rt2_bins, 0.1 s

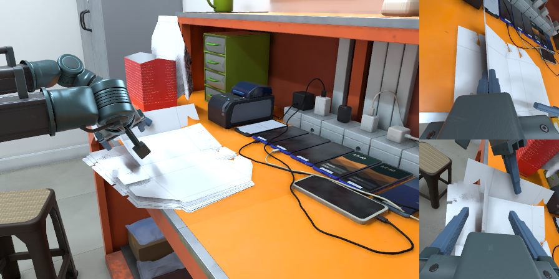R 489 618 81, -38 74 -56, 68 63 37, 76. L 477 757 71, 76 26 -60, 64 -49 59, 0. Camera 909 -61 366, -28 89 -36, 96 29 -1

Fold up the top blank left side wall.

0 128 128 128 128 128 128 12 128 128 128 128 128 128 255
